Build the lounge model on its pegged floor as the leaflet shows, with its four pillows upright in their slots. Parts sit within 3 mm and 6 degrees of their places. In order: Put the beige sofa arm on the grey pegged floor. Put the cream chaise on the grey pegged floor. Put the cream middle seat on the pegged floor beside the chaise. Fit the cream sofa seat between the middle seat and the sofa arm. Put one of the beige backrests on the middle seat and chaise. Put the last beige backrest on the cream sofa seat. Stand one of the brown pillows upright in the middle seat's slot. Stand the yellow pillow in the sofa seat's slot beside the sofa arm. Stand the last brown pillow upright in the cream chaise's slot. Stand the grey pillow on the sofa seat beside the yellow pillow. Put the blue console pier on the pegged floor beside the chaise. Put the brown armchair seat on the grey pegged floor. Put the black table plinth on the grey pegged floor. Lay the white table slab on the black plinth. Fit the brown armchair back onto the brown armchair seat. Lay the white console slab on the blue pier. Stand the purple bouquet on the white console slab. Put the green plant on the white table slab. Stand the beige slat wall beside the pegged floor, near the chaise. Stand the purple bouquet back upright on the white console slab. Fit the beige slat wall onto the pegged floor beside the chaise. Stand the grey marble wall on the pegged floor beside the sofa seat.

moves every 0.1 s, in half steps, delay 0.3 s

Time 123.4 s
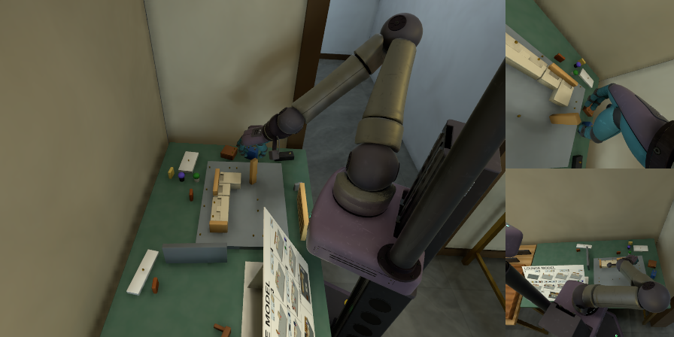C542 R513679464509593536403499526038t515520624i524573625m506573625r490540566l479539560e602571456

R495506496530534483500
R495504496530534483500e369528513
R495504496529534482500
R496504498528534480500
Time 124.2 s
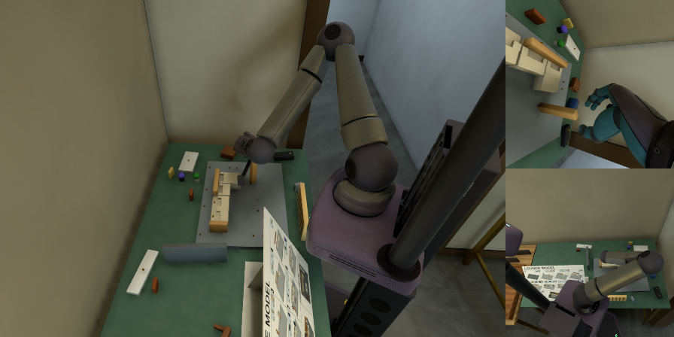C542 R513680464543571555421500562038t515520624i524573625m506573625r490540566l479539560e564580464

R500508500505508494500
hold
hold
hold
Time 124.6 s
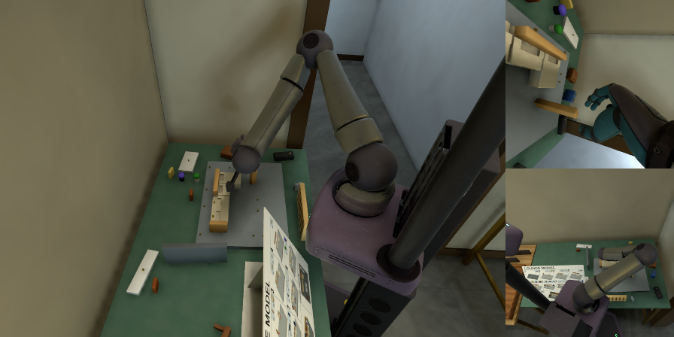C542 R513681463556562555430500571038t515520624i524573625m506573625r490540566l479539560e551586463

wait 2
R503498500
R504498502
hold
R503500500
hold
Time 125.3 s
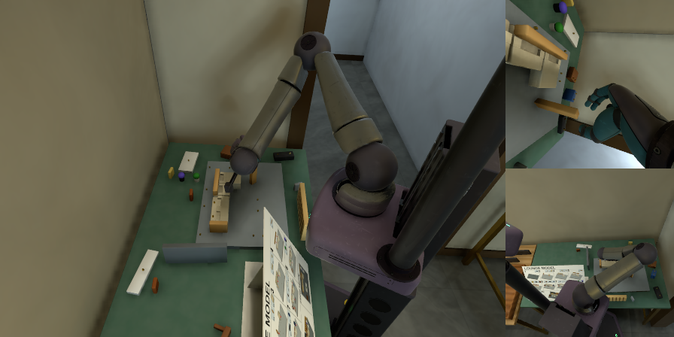C542 R513681463557562555430500572038t515520624i524573625m506573625r490540566l479539560e550587463

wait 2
R502516499
R503536500500498500500
R501566502e472556513
R501584502t500505500i500496500m500495500e466574515
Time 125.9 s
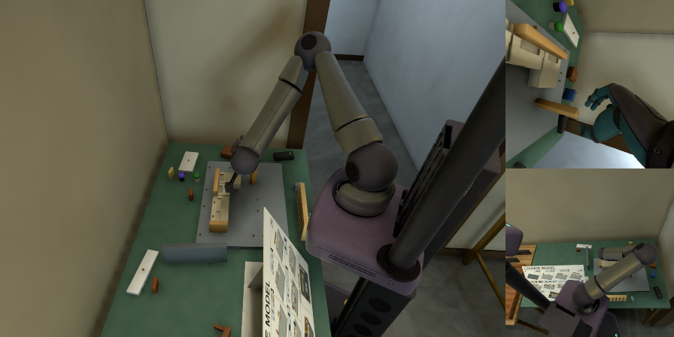C542 R513681464557562555430500572038t515520624i524573625m506573625r490540566l479539560e550587463

R502580499t500507499i500497499m500497499r500500499l500500499
R502562499t500504500i500497500m500497500
R503542498t500507498i500496499m500497499
R503528498t500499501i500499501m500499501
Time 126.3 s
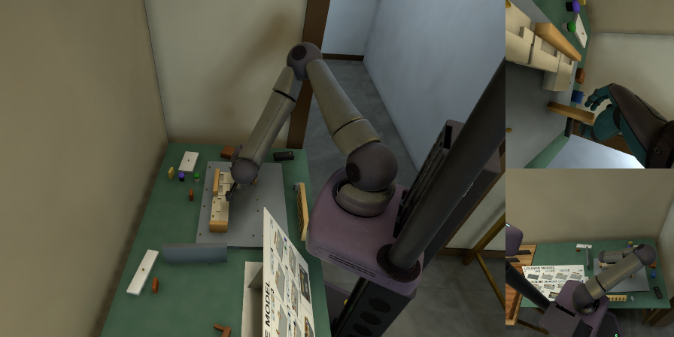C542 R513693464556561555430500571034t515522624i524571625m506571625r490540566l479539560e546595465

R502516499t500505499i500498500m500498500
Rt500498501i500501501m500501501r500500501
Rt500498500i500501500l500500501
Rt500502501i500495500m500495500
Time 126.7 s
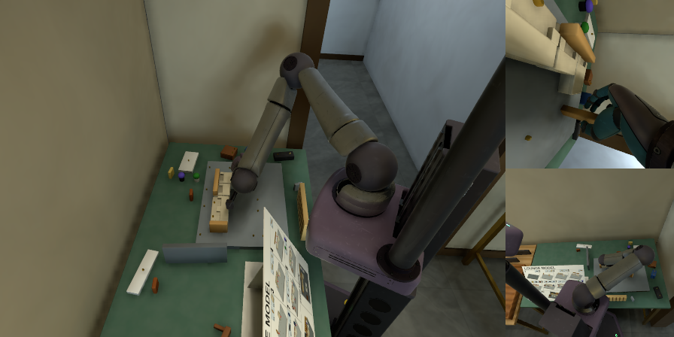C542 R513701464556561555430500571027t515527624i524568625m506569625r490540565l478539559e542602465

hold
Rt500504500i500494500m500495500l501500500
Rt500505500i500495500m500495500
Rt500505500i500495500m500495500
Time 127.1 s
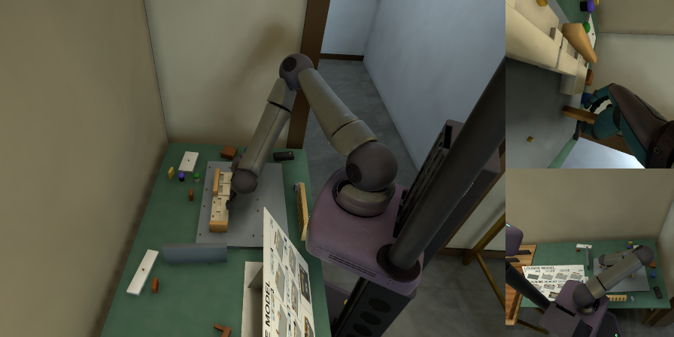C542 R513701464556561555430500571023t515528624i524566626m506566625r490540566l478539560e541603465

Ri500495500m500495500
Rt500505498i500497499m500498499
Rt501514495i499494497m500495497r500500497l500500498
Rt502523491i498490496m500491495
